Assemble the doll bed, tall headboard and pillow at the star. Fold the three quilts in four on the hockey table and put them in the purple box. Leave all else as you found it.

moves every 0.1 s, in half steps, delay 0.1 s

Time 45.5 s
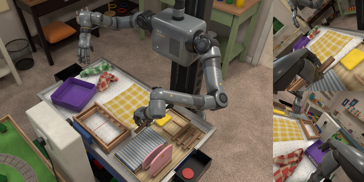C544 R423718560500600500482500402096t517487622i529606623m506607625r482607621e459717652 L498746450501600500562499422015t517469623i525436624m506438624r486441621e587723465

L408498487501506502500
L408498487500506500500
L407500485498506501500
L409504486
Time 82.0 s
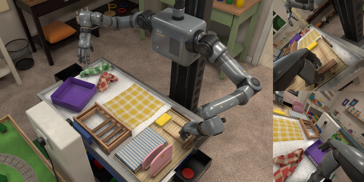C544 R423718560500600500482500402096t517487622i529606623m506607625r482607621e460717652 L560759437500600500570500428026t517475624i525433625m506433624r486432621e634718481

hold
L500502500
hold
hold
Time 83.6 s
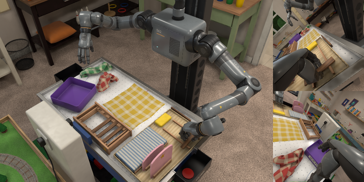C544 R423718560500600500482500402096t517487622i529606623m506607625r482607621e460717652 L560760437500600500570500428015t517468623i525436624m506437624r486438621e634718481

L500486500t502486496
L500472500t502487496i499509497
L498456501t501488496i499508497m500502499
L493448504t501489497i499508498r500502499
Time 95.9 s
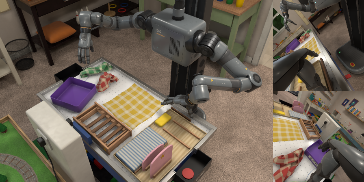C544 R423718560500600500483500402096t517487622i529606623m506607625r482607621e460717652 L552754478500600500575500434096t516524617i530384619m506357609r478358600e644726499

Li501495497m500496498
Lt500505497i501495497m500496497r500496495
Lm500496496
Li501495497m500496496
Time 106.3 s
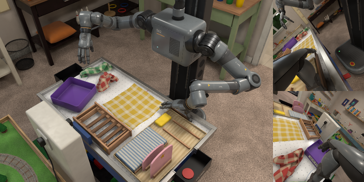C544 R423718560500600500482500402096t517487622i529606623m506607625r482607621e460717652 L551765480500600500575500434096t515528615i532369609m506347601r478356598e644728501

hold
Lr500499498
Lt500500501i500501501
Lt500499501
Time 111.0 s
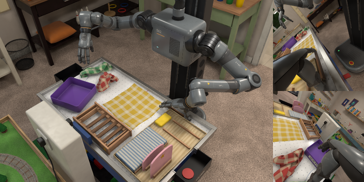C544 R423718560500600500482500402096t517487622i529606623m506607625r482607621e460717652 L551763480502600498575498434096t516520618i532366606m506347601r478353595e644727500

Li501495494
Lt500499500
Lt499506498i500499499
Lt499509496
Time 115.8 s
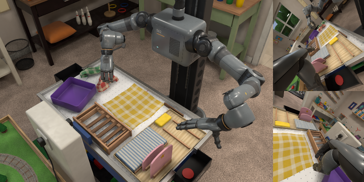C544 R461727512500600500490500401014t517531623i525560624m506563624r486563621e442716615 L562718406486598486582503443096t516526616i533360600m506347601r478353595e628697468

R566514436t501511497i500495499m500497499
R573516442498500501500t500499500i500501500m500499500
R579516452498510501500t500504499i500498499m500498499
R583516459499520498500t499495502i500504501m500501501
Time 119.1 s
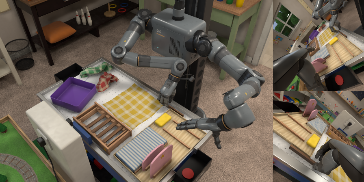C544 R536757495500600500428500430014t517531624i525562625m506562625r486562621e470709547 L562718406486598486582504443096t516526616i533360600m506347601r478353595e628697468

R500512500e499482494
R500512500502500499500e499482494
R500510500e500488496
R500510500500500500500e500486496
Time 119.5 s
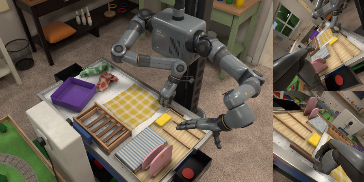C544 R536760495500600501428501430014t517531624i525562625m506562625r486562621e470705545 L562718406486598486582504443096t516526616i533360600m506347601r478353595e628697468

R498508501e502484495
R498504501e500486496
R500502500
hold
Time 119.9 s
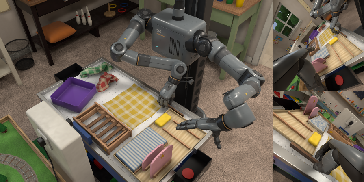C544 R536761495500600500428500430014t517531624i525562625m506562625r486562621e470703545 L562718406486598486582504443096t516526616i533360600m506347601r478353595e628697468

hold
Rt500503500i500498500m500497500r500496500
Rt500506500i500495500m500495500r500494500
Rt500505500m500495500
Rt501507498i500496499m500498499
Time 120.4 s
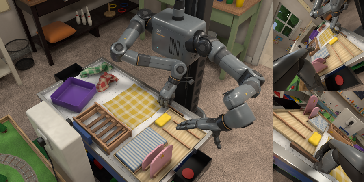C544 R536761495500600500428500430009t517534624i525560625m506560625r486559621e470703544 L562718406486598486582504443096t516526616i533360600m506347601r478353595e628697468

Rt502514495i499493497m500496498r500496500
Rt501512496i500494498
Rt501512496i499493498r500497499
Rt501514495i499492497m500496498r500495498
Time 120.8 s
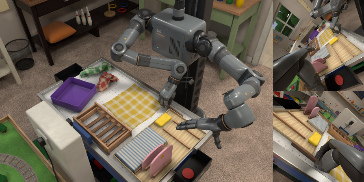C544 R536761495500600500428500430004t517537623i524557624m506557624r487556622e470703544 L562718406486598486582504443096t516526616i533360600m506347601r478353595e628697468

Rt501513495
R500498500t501512496i499493498m500497499r500497499
R500486500i500494498e499476494
R500472500e501454488
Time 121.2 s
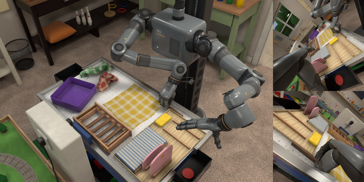C544 R536761495500600500428500430003t517537623i524557624m506557624r487555621e470703544 L562718406486598486582504443096t516526616i533360600m506347601r478353595e628697468

R499454498e498432488
R498444496500498500500t501511496m500498499e497422490
R495452487498486501500t501511497e488440502
R493468474497476499500t501510497e482462509
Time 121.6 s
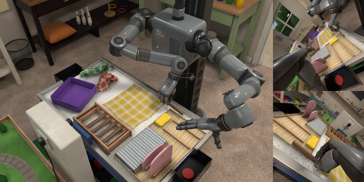C544 R536751494500600500430500429003t517537623i524557624m506557624r487555621e468687542 L562718406486598486582504443096t516526616i533360600m506347601r478353595e628697468

R491482466495468498500
R490490463494466497500i500494498
R490494463494464497500t501509497i500495498
R490494463494464497500
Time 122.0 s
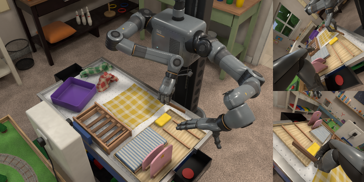C544 R534747486502600497448498415004t517537623i524557624m506557624r487555621e463683546 L562718406486598486582504443096t516526616i533360600m506347601r478353595e627697468

R490494463494466497500
R490496463495466498500t500509497e476490519
R490496463493466499500e478490518
R490494463492466497500e482496518
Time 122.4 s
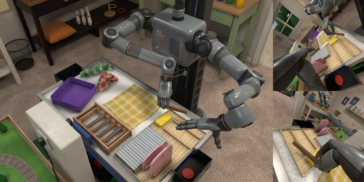C544 R533746479504600494469496405004t517537623i524558624m506557624r487555621e459682549 L562718406486598486582504443096t516526616i533360600m506347601r478353595e627697468

R490494464494466497500e484500517
R490494463494466497500e483494515
R490496463494464497500e489494513
R492498463494464497500e491500509
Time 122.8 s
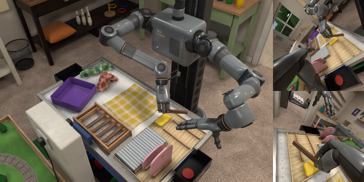C544 R531745471507599491494491401004t517537623i524558624m506557624r487555621e456681553 L562718406486598486582504443096t516526616i533360600m506347601r478353595e628697468

R496502466489468497500e489514508
R496504466482470496500e487522509
R496510471479472495500e490532512 Le500506500
R498512470478472493500e493536508
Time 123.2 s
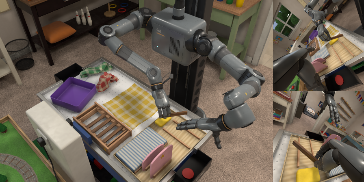C544 R530746462513598484522481404004t517537623i524558624m506557624r487555621e454684555 L562718406486598486582504443096t516526616i533360600m506347601r478353595e628697468

R500512470478472493500e497534506
R501514472481472494500e501538502
R500514470481472494500e502538504
R499514469478472493500e506536499
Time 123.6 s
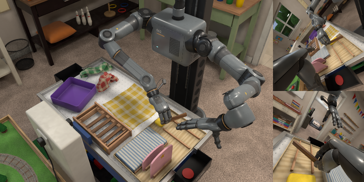C544 R530748456521595475538469413004t517537623i524558624m506557624r487555621e454689555 L562718406486598486582504443096t516526616i533360600m506347601r478353595e628697468

R498514470478472493500
R499514471479472495500
R500510475482476496500
R501508479487480496500
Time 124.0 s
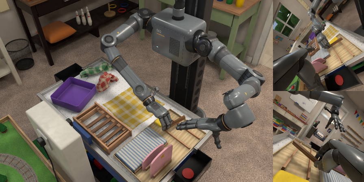C544 R530751448532588465555453431004t517537623i524558624m506557624r487555621e457697553 L562718406486598486582503443096t516526616i533360600m506347601r478353595e628697468

R499506485489486497500
R499504489492490497500
hold
R499500498
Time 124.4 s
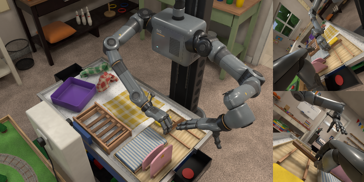C544 R531752445537585463560448440004t517537623i524558624m506557624r487555621e459698552 L562718406486598486582504443096t516526616i533360600m506347601r478353595e628697468

hold
Rt499510497i500493498m500499500r500497499
hold
hold
R500500500
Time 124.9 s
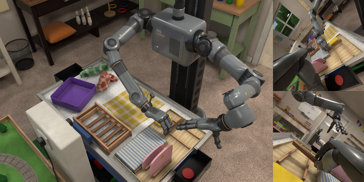C544 R531752445537585463560447440004t516537623i524558625m506557624r487555621e459698551 L562718406486598486582504443096t516526616i533360600m506347601r478353595e628697468

R500502500t500508497i500495498
R500506500t500507498
R500508500m500499500
R500510500
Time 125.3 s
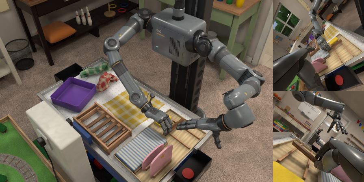C544 R531753445537585463560447440004t516537623i524557624m506557625r487554621e459699551 L562718406486598486582504443096t516526616i533360600m506347601r478353595e628697468

R500510500
R500510500i500496499
R500510500
R499510498
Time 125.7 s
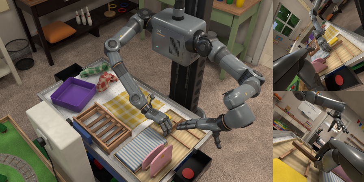C544 R531755445537585463560447440004t516536623i524558624m506557625r487554621e460700551 L562718406486598486582504443096t516526616i533360600m506347601r478353595e628697468

R497510499
R498508501t500506498m500500499
R500506500i500496499
Rt500505499
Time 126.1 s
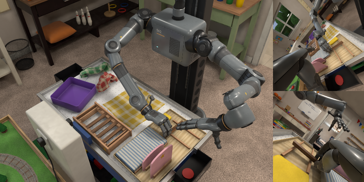C544 R530757445537585463560447440004t517536623i524558625m506557624r487554621e460702551 L562718406486598486582504443096t516526616i533360600m506347601r478353595e628697468

R500502500t500506498i500496498
Rt500508498i500495498m500499500
Rm500498499
Rt500510497i500494498
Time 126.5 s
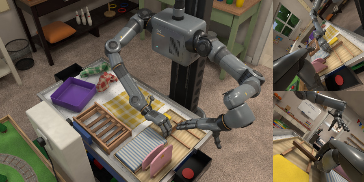C544 R530758445537585463560447440004t517537623i524558624m506557624r487554621e461702551 L562718406486598486582504443096t516526616i533360600m506347601r478353595e628697468

Rt500505498i500497499m500499499r500499499
Rt500499500i500499500m500501500r500499500
Ri500501500r500501500
Rt500498500i500502500m500502500r500502500
Rt500498500i500503500m500503500r500503500
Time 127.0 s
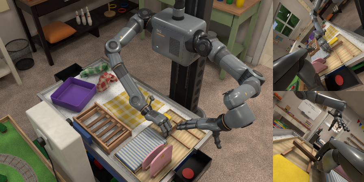C544 R530758445537585463560447440007t517535624i525559625m506558624r487555621e461702551 L562718406486598486582504443096t516526616i533360600m506347601r478353595e628697468

Rt500497500i500503500m500504500r500503500
Rt500491500i501508500m500509501r499508499
Rt500487500i501513500m500513501r499512500
Ri501510500r499510500
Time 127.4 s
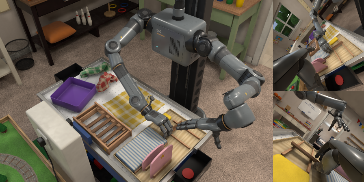C544 R530758445537585463560447440019t517529624i525565624m506565624r486561621e461702551 L562718406486598486582504443096t516526616i533360600m506347601r478353595e628697468

Rr499510500
hold
Ri500501500
Rr500502500
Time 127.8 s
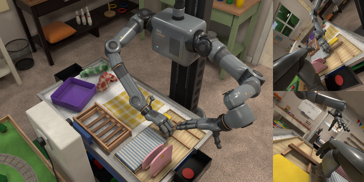C544 R530758445537585463560447440036t517520624i526573625m506573625r485573621e461702551 L562718406486598486582504443096t516526616i533360600m506347601r478353595e628697468

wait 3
Re501512502
hold
Re503524505
hold
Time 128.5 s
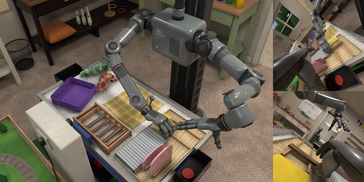C544 R530758445537585463560448440036t517520624i526573625m506573625r485573621e461704551 L562718406486598486582504443096t516526616i533360600m506347601r478353595e628697468

Re505530509
hold
Re506530508
Re509532509
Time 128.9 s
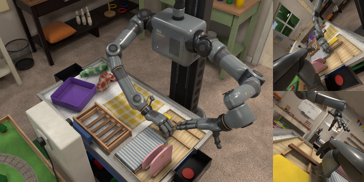C544 R530758445537585463560447440036t517520624i526573625m506573625r485573621e462710553 L562718406486598486582504443096t516526616i533360600m506347601r478353595e628697468

Rt500502500i500499500m500498500r500499500e509530509
R500494500501498502500t500503500m500499500r500497500
R501488502505498504500t501509498i500496499m500497499
R500478500510498511500t500501500i500498500m500499500
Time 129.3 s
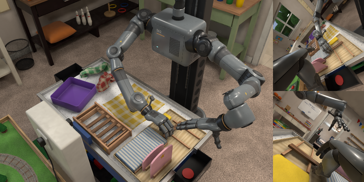C544 R530758445537585463561448440034t517522624i526573625m506572625r485572621e463713554 L562718406486598486582504443096t516526616i533360600m506347601r478353595e628697468

R503472501514500513500t500505500i500497500m500498500e493428474
R510474506518500518500t500497501i500501501m500500501e500412470
R518484513520500521500i500500501
R524490517523502522500
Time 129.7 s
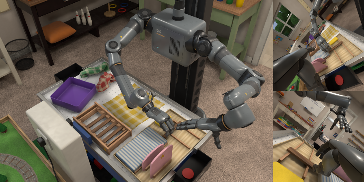C544 R531753446529592472565460436027t517526623i526570624m506570625r485570621e462699549 L562718406486598486582503443096t516526616i533360600m506347601r478353595e628697468

R529498521524502524500m500500499
R533502524524502524500i500500499
R533502524523502522500
R528504519521502518500
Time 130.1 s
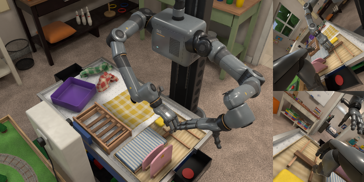C544 R536752450512598487569483430030t517524624i526570625m506571624r485570621e470678542 L562718406486598486582503443096t516526616i533360600m506347601r478353595e628697468

R522508516517502516500
R514516509510502511500
R505522504
R501518502
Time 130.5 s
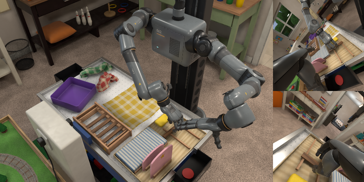C544 R541754454500600499569499428031t517523624i526571624m506571624r485570621e481668537 L562718406486598486582504443096t516526616i533360600m506347601r478353595e628697468

hold
hold
R500500500
hold
